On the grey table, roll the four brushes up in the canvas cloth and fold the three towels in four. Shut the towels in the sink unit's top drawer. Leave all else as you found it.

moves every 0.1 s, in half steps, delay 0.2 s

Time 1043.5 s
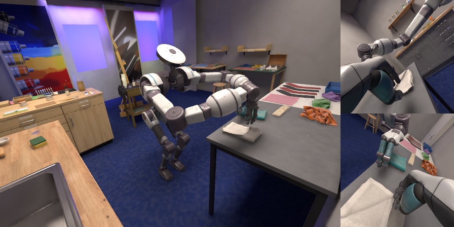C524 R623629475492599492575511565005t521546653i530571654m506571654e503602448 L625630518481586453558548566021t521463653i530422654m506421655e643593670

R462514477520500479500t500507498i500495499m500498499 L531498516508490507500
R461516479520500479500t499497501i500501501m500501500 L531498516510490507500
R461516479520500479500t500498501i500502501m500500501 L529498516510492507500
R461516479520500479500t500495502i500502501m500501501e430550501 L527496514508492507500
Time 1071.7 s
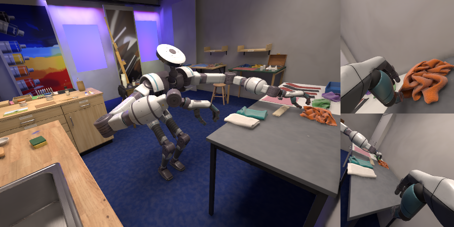C524 R551606445538593500593462501040t521528653i530588654m506588654e399604450 L764636540559579485423561520029t522466653i530418654m506416654e649595650

L510516497t500501500
Li500499500
hold
hold
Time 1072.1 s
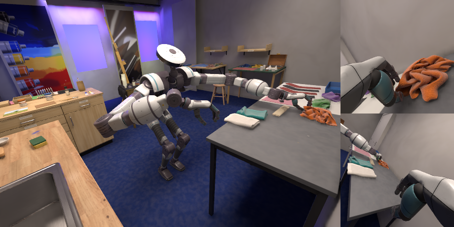C524 R551606445538593500593462501040t521528653i530588654m506588654e399604450 L767640539560579485424562520032t521468653i530416654m506416654e649597647

hold
hold
L506508500
L512514503
L514518503
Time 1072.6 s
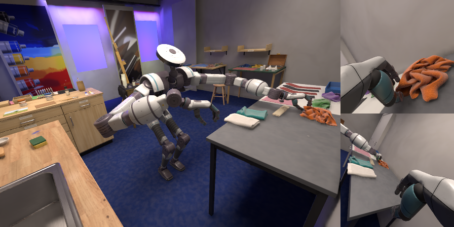C524 R551606445538593500593462501040t521528653i530588654m506588654e399604450 L767640539560579485424562520032t521468653i530416654m506416654e649597647

L514516501
L508510501
hold
hold
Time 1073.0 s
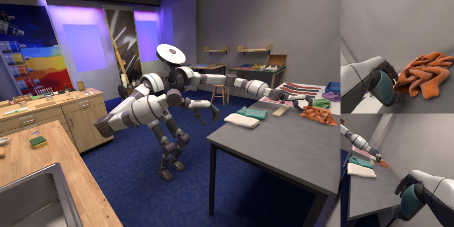C524 R551606445538593500593462501040t521528653i530588654m506588654e399604450 L770643540560579485424562520032t521468653i530416654m506416654e649599645

hold
Lm500501500
Lt500496500i500504500m500505500
hold
Li500504500m500505500
Lt500497500i500504500m500505500
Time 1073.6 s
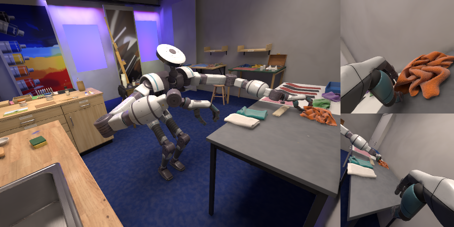C524 R551606445538593500593462501040t521528653i530588654m506588654e399604450 L770643540560579485424562520029t522467653i530417654m506418654e649599646

Li500504500m500505500
Lt500497500i500504500m500505500
Lt500497500i500504500m500505500
Lt500497500i500504500m500505500
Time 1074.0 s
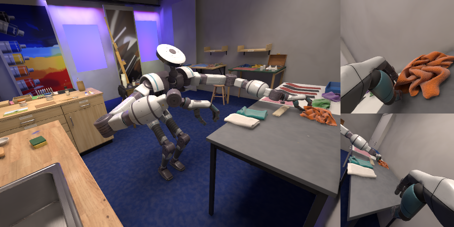C524 R551606445538593500593462501040t521528653i530588654m506588654e399604450 L770643540560579485424562520019t522463653i530423654m506424654e649599646

Lt500497500i500504500m500505500
Lt499497500i500504500m500505500
Lt499497500i500505500m500505500
Lt500496500i500505500m500505500
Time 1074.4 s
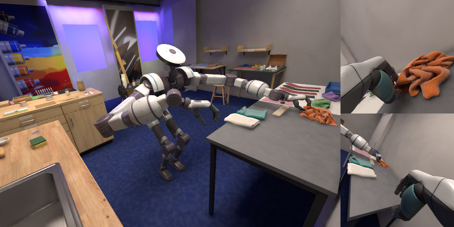C524 R551606445538593500593462501040t521528653i530588654m506588654e399604450 L770643540560579485424562520010t522459653i530428654m506431655e649599645

Lt500496500i500505500m500505500
Lt500496500i500505500m500504500
Lt500495500i500506499
Lt500498500
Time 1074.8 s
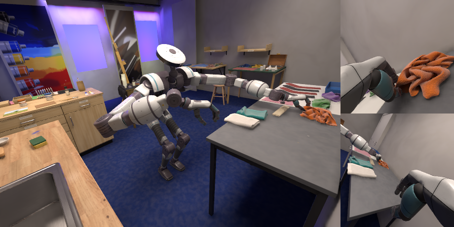C524 R551606445538593500593462501040t521528653i530588654m506588654e399604450 L770643540560579485424562520001t521456653i530433655m506437655e649599645

Lt501486496i500509497m500506497
Lt503475491i499516494m501510495
Lt504467487i499521491m501512494
Lm501511494
hold
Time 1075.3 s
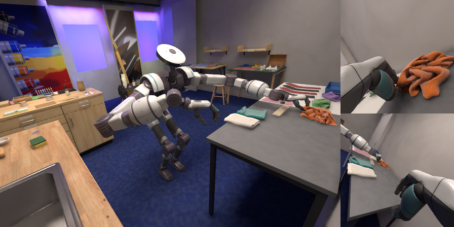C524 R551606445538593500593462501040t521528653i530588654m506588654e399604450 L770643540560579485424562520000t521456654i530436655m506439655e649599645

hold
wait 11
L500482496500500502500
L500462494502500506500e504476496
L500450494502500506500e504468498
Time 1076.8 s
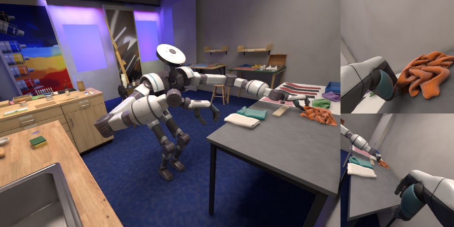C524 R551606445538593500593462501040t521528653i530588654m506588654e399604450 L770643540560579485424562520000t519456654i525436655m505439655e649599646

L500450496502500506500
L500452496502500506500
L502454496502500506500
L500472496
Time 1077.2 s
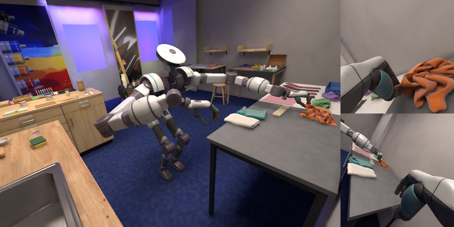C524 R551606445538593500593462501040t521528653i530588654m506588654e399604450 L770635539557581485422559520000t519456654i525436655m505439655e650594645

L500488498500500502500
hold
hold
L500502500
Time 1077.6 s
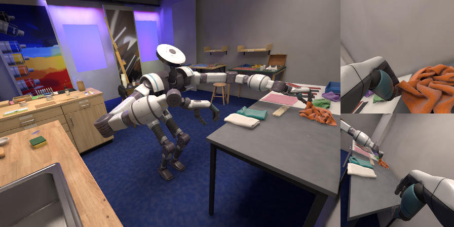C524 R551606445538593500593462501040t521528653i530588654m506588654e399604450 L770629538554583486420556521000t519456654i525436655m505439655e650591644

hold
L498494498502500500500
L495464490506504500500
L491436481510510501500
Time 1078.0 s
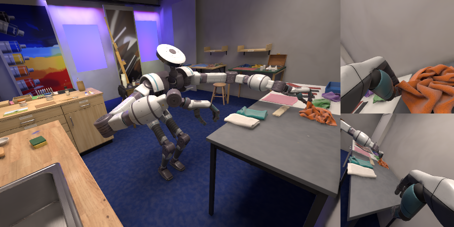C524 R551606445538593500593462501040t521528653i530588654m506588654e399604450 L770629538554583486420556521000t519456654i525436655m505439655e650591644

L490420477512512501500
L490420475514512501500e505458484
L490422475514512501500
L490420477514512501500
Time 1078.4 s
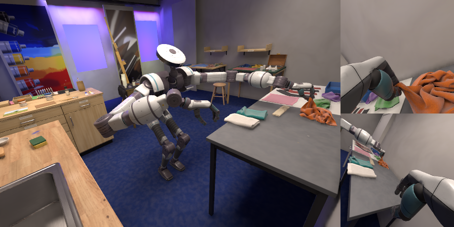C524 R551606445538593500593462501040t521528653i530588654m506588654e399604450 L768618535554584488421555528000t519456654i525436655m505439655e651587643

L489422479512512501500
L488420477512512501500
L480422472514514501500e502464478
L472422470516516499500e499460484
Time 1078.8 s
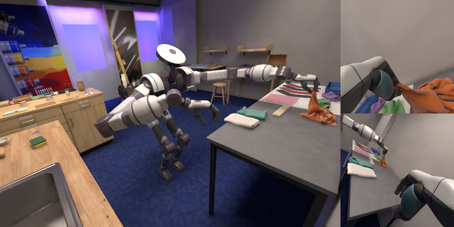C524 R551606445538593500593462501040t521528653i530588654m506588654e399604450 L766600530552585492424550541000t519456654i525436655m505439655e652578639

L468422470516516497500e499458484
L466424469516516497500
L468422468516518499500
L468424470516518499500
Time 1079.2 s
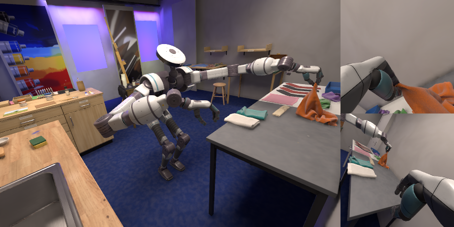C524 R551606445538593500593462501040t521528653i530588654m506588654e399604450 L761586525552585496429546553000t519456654i525436655m505439655e652572636

L468424468516516499500
L468422468516516499500
L468422470516516499500e495454464
L464426467514518497500e494456468
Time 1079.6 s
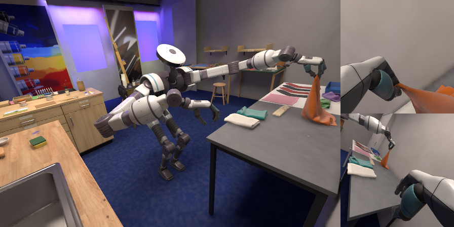C524 R551606445538593500593462501040t521528653i530588654m506588654e399604450 L754568517553585500438539568000t519456654i525436655m505439655e651563628

L455438463514518495500e494466473
L443450456513518493500e495476480
L435456451513518491500e495476482
L435458451511518491500e495476482
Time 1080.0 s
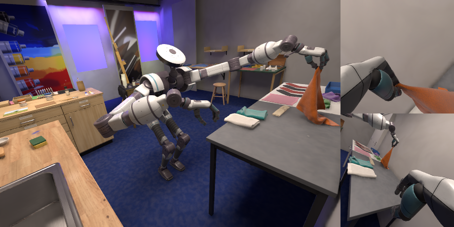C524 R551606445538593500593462501040t521528653i530588654m506588654e399604450 L747555511555584502447533578000t519456654i525436655m505439655e650557624

L435458451511518491500e493474481
L435458451511518493500
L433458451513518493500
L435456451513518493500
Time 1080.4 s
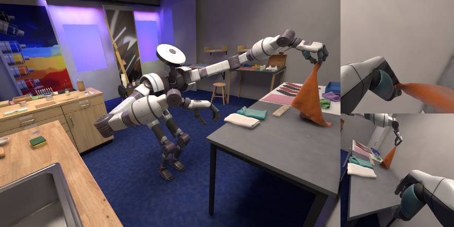C524 R551606445538593500593462501040t521528653i530588654m506588654e399604450 L734546501561579501460530587000t519456654i525436655m505439655e649552620

L435456451513518491500
L435456451511518491500e488468471
L435458451511518493500
L435460455511516493500
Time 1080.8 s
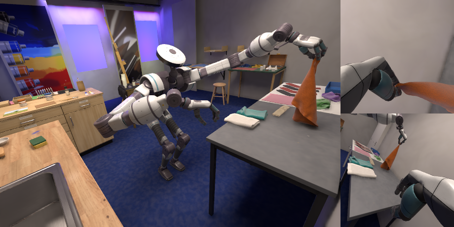C524 R551606445538593500593462501040t521528653i530588654m506588654e399604450 L719535490566575499475523594000t519456654i525436655m505439655e647545612

L431474457509516491500
L427486461507518488500
L426492467507518488500e496490498
L426492469505518488500e496488498
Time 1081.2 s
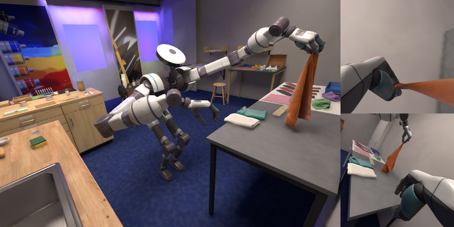C524 R551606445538593500593462501040t521528653i530588654m506588654e399604450 L707529481570571497486518597000t519456654i525436655m505439655e645542608

L426490467505518488500e496492494
L424492464505518488500e497494490
L427492463505518488500e495490488
L426492465505518488500e493488485
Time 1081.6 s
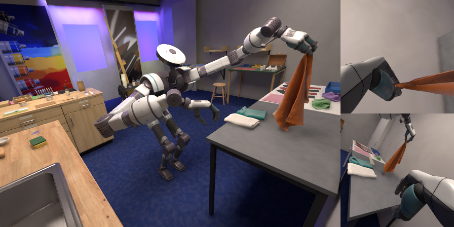C524 R551606445538593500593462501040t521528653i530588654m506588654e399604450 L691526474576565490501514599000t519455654i525436655m505439655e644540607

L426492467507518488500e493490485
L424492466507516488500e491488481
L424492464505516488500e491488479
L428494469505518488500e493492483
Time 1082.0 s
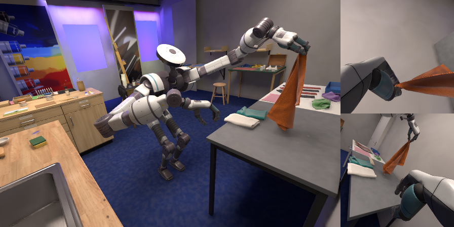C524 R551606445538593500593462501040t521528653i530588654m506588654e399604450 L674524465580557482516509598000t519455654i525436655m505440655e643537603

L435498479503518490500e496494494
L442504494503516492500
L446506500500516494500
L446506500500516494500
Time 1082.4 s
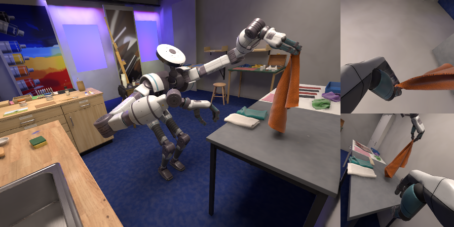C524 R551606445538593500593462501040t521528653i530588654m506588654e399604450 L661523459582552475527505596000t519455654i525436655m505440655e642536601

L446508498501516492500
L444508496503514492500
L446508496503514492500
L448508498500514494500e500496506
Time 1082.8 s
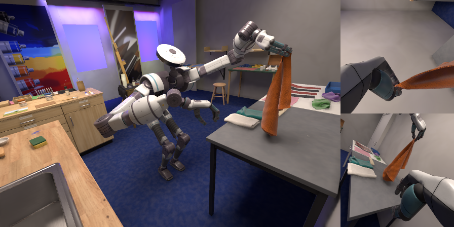C524 R551606445538593500593462501040t521528653i530588654m506588654e399604450 L650524459581547465538503593000t519455654i525436655m505440654e643537603

L464506501500512496500e501498510
L482504503500510496500
L490504501498508498500
L492506501498506498500
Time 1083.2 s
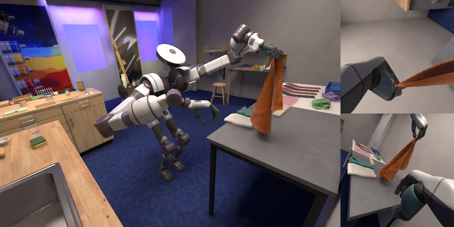C524 R551606445538593500593462501040t521528653i530588654m506588654e399604450 L639526458580544458546500589000t519455654i525436655m505440654e643537604

L492506501498506498500
L490504501498506498500
L494502502
hold
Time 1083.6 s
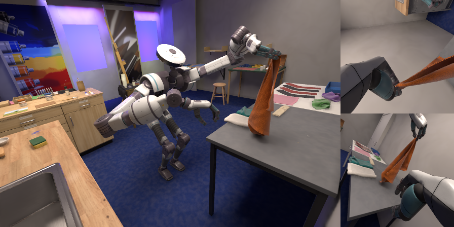C524 R551606445538593500593462501040t521528653i530588654m506588654e399604450 L637526458578541454551500586000t519455654i525436655m505440654e644539605

hold
hold
hold
hold
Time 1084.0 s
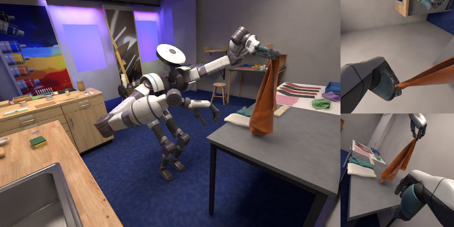C524 R551606445538593500593462501040t521528653i530588654m506588654e399604450 L636527458578541452552500585000t519455654i525436655m505440654e644539606

hold
hold
hold
hold
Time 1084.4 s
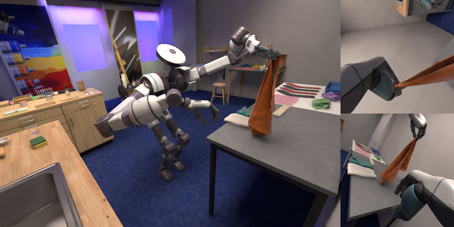C524 R551606445538593500593462501040t521528653i530588654m506588654e399604450 L636527458578541452552500585000t519455654i525436655m505440654e644539606

hold
hold
hold
hold
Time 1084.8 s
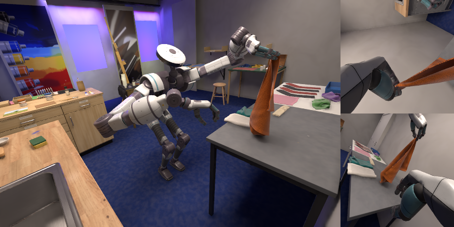C524 R551606445538593500593462501040t521528653i530588654m506588654e399604450 L636527458578541452552500585000t519455654i525436655m505440654e644539606

hold
hold
hold
hold
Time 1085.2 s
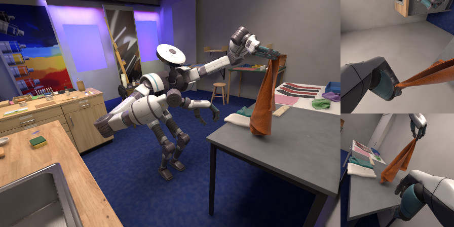C524 R551606445538593500593462501040t521528653i530588654m506588654e399604450 L636527458578541452552500585000t519455654i525436655m505440654e644539606

hold
hold
hold
hold
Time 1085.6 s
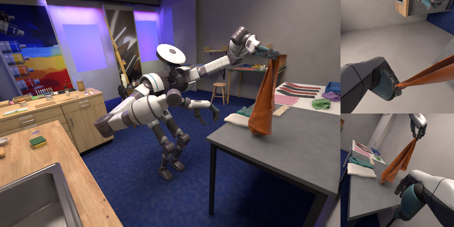C524 R551606445538593500593462501040t521528653i530588654m506588654e399604450 L636527458578541452552500585000t519455654i525436655m505440654e644539606

hold
hold
hold
hold
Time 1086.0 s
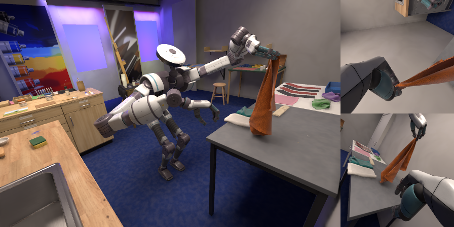C524 R551606445538593500593462501040t521528653i530588654m506588654e399604450 L636527458578541452552500585000t519455654i525436655m505440654e644539606

hold
hold
hold
hold
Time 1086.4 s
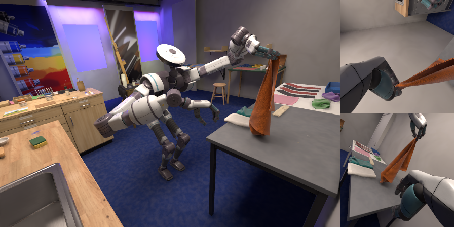C524 R551606445538593500593462501040t521528653i530588654m506588654e399604450 L636527458578541452552500585000t519455654i525436655m505440654e644539606

hold
hold
hold
hold
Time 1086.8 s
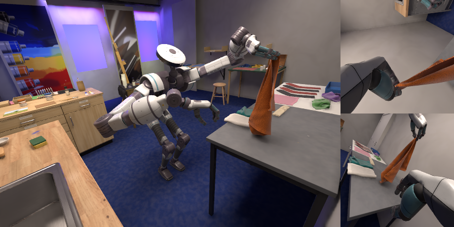C524 R551606445538593500593462501040t521528653i530588654m506588654e399604450 L636527458578541452552500585000t519455654i525436655m505440654e644539606

hold
hold
hold
hold
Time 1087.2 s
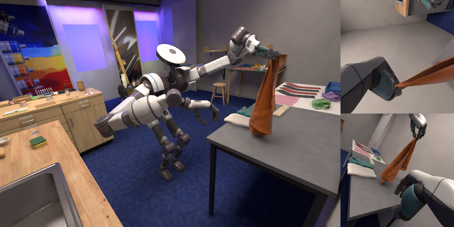C524 R551606445538593500593462501040t521528653i530588654m506588654e399604450 L636527458578541452552500585000t519455654i525436655m505440654e644539606

hold
hold
hold
hold
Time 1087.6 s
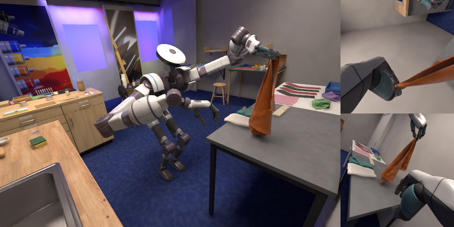C524 R551606445538593500593462501040t521528653i530588654m506588654e399604450 L636527458578541452552500585000t519455654i525436655m505440654e644539606

hold
hold
hold
hold
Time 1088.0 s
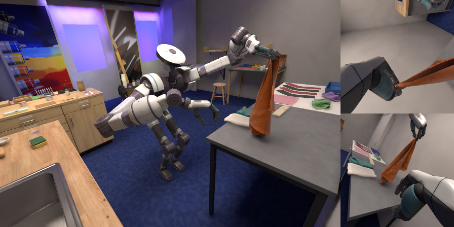C524 R551606445538593500593462501040t521528653i530588654m506588654e399604450 L636527458578541452552500585000t519455654i525436655m505440654e644539606

hold
hold
hold
hold
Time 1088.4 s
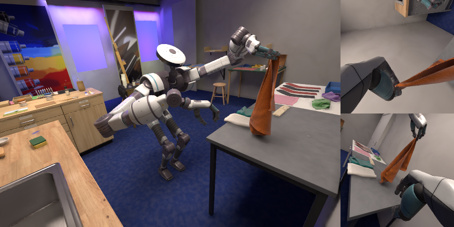C524 R551606445538593500593462501040t521528653i530588654m506588654e399604450 L636527458578541452552500585000t519455654i525436655m505440654e644539606

hold
hold
hold
hold
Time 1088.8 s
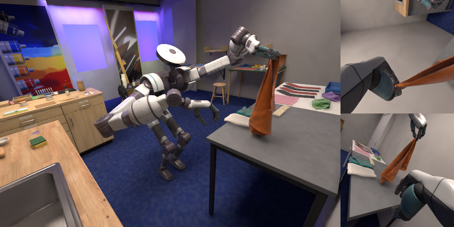C524 R551606445538593500593462501040t521528653i530588654m506588654e399604450 L636527458578541452552500585000t519455654i525436655m505440654e644539606

hold
B502501500
B507506500
B515514500
B523522500
B529529500
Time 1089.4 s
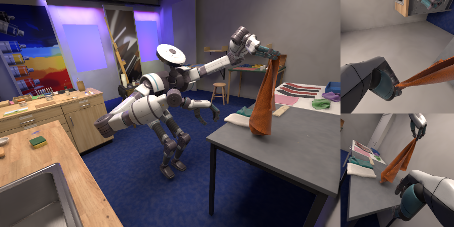C524 R552606444538592500592462501040t521528653i530588654m506588654e401604449 L637526458578541452552500585000t519455654i525436655m505440654e645539606

B533532500
B535533500
B535532500
B531530499
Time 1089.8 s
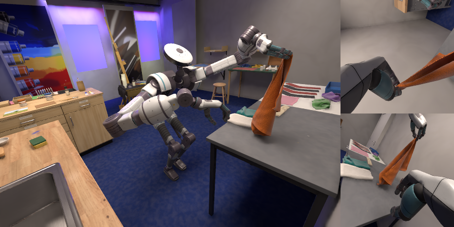C524 R568606443538593500593462501040t521528653i530588654m506588654e416604448 L653527457578541453552500585000t519455654i525436655m505440654e661539604

B525524499
B518517500
L492494501500500498500 B510509501
hold
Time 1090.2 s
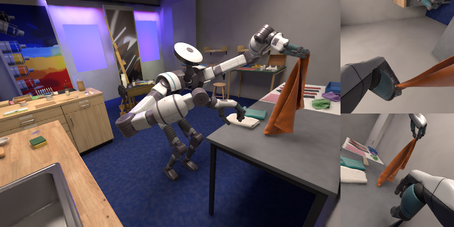C524 R586607441537593500593463501040t521528653i530588654m506588654e434604446 L672527454578541452552500585000t519455654i525436655m505440654e679539602

hold
hold
L500500502
hold
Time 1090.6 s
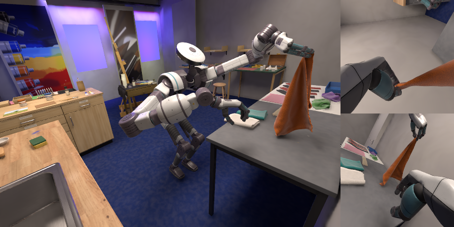C524 R589606441538593500593462501040t521528653i530588654m506588654e437604446 L674527454578541452552500585000t519455654i525436655m505440654e682539602

hold
hold
hold
hold
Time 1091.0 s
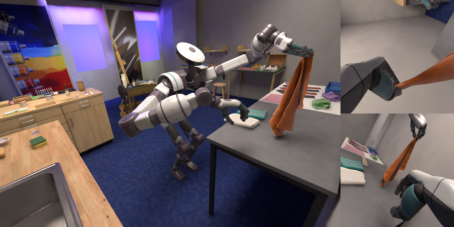C524 R589606441538593500593462501040t521528653i530588654m506588654e437604446 L675527454578541453552500585000t519455654i525436655m505440654e682539602

R502504494512506501500 L494498502500492506500
R505510488524514502500 L490494503497484512500
R505512484530516502500 L484492503497482516500
R505512484530516502500 L484492503497482516500
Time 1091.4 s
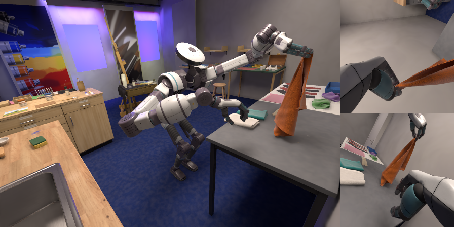C524 R589606441538593502593462499040t521528653i530588654m506588654e437604446 L674527455578542454550501586000t519455654i525436655m505440654e682539601

R507512486530516502500 L486492505499480516500i503521491
R507514486528518502500 L486492505499480516500
R505512486528518502500 L486490503497480514500
R505512486528518500500 L486490503497480514500e492494475
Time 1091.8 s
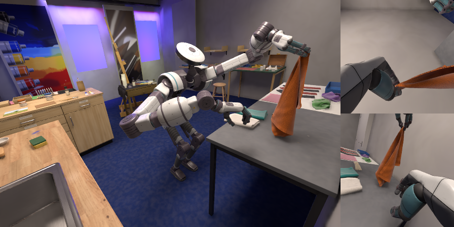C524 R590609438537591518592466480040t521528653i530588654m506588654e439606446 L671526456579550464538508592000t521455654i527436655m505440654e680536598

R505512486528516500500 L486492505497480516500e494506468
R505514486530516502500 L488494505499480516500e494504469
R505514486530516502500 L488494503499482514500
R505512486528516500500 L486492503497480514500
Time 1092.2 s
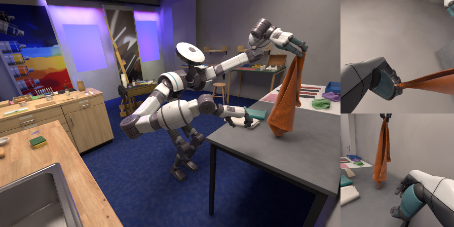C524 R591611436539586531589473462040t521528653i530588654m506588654e439607446 L668524457577558474523513596000t523454654i532436655m505442654e678535592

R505512488528514496500 L486494505493478514500
R507512490527512490500 L486494503489478513500
R507514490527512488500 L490498503487478511500
R507514490527512488500 L490498503487476511500
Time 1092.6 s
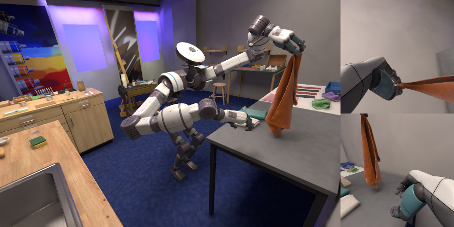C524 R593614434545577546583484446040t521528653i530588654m506588654e438610447 L665523459573566483505519598000t523454654i532436655m505442654e676532587

R509514493527512486500 L488496503487476511500
R509516493527512486500e487512509 L488496503487476511500e489486485
R507516490527512486500 L488496505489478511500e489486487
R507514490527512486500 L488496505489478511500e489488485
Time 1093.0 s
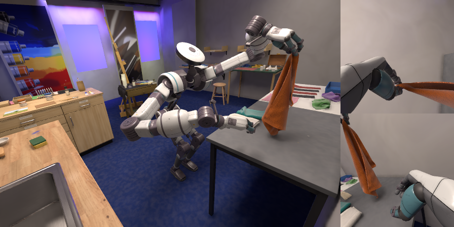C524 R595616432554564554577487438040t521528653i530588654m506588654e437613448 L663523459570571488489527596000t523454654i532436655m505442654e674532584

R509514493527512486500 L488498503487476513500e489490483
R509516493527510488500 L490500503487476513500
R509516493527510488500 L490498503487476511500
R508514495525510488500 L490496503489478509500
